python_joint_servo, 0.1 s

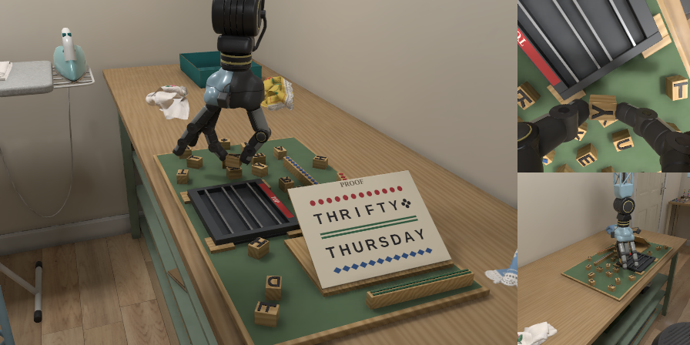R joints -44 68 0 116 -38 -4 -84, 404 341 88, -4 1 -100, -97 25 4, 26, tips 0 -27 176, 30 108 170, 0 22 178, -30 103 172. Torso joints 844. Camera 452 -630 484, 0 91 -41, 100 0 1
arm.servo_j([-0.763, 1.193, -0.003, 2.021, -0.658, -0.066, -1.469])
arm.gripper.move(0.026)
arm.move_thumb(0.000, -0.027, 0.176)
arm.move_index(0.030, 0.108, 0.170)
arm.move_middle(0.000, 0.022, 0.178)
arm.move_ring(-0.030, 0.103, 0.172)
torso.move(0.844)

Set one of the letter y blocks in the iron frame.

arm.servo_j([-0.834, 1.203, -0.093, 2.092, -0.765, -0.157, -1.698])
arm.gripper.move(0.011)
arm.move_thumb(0.000, -0.023, 0.175)
arm.move_middle(0.000, 0.015, 0.176)
